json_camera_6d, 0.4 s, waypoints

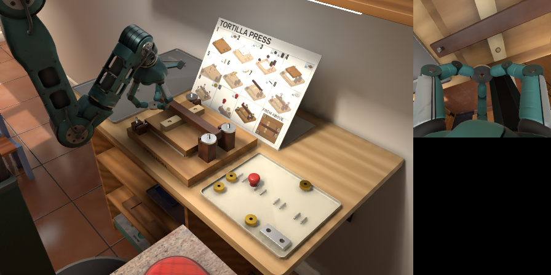R -155 -94 1104, 2 79 61, -18 60 -78, 34, tips 0 -26 136, 22 13 136, -22 13 136. Base. Camera 723, -1 -79 -61
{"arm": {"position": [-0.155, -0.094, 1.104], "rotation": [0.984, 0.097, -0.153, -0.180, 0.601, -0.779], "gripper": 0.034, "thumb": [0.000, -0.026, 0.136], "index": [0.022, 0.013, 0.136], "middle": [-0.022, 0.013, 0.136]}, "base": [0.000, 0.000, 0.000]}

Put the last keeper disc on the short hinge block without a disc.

{"arm": {"position": [-0.219, -0.078, 1.112], "rotation": [1.000, 0.000, -0.016, -0.013, 0.607, -0.795], "gripper": 0.020, "thumb": [0.000, -0.020, 0.133], "index": [0.014, 0.006, 0.131], "middle": [-0.015, 0.006, 0.131]}, "base": [0.000, 0.000, 0.000]}
